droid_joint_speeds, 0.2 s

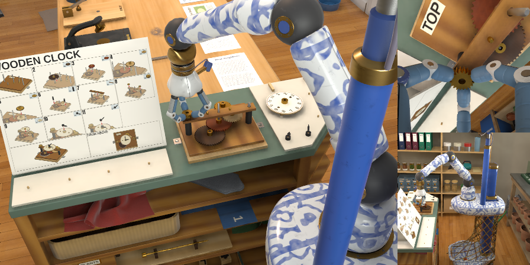R joints -24 33 9 87 -6 62 -145, 500 257 998, 0 -1 -100, -100 0 0, 23, tips 0 -22 132, 16 9 132, -16 9 132. Torso joints 548. Base. Camera -460 484 1788, 73 -19 -65, -29 -95 -5

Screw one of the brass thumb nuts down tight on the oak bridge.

[-0.31, -0.01, -0.43, -0.01, 0.25, 0.00, 2.05, 0.94, 0.000, 0.000, 0.000, 0.000, 0.000, 0.000, 0.000, 0.000, 0.000, 0.000, 0.000, 0.000, 0.00]
